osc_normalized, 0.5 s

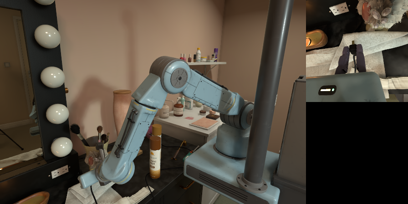R 411 489 125, 84 1 -54, 0 -100 -1, 18. Base. Camera -148 768 555, 65 -72 -24, -74 -67 1

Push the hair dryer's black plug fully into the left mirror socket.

[0.440, 0.379, -0.142, 0.030, -0.468, -0.008, 1.00, 0.000, 0.000, 0.000]
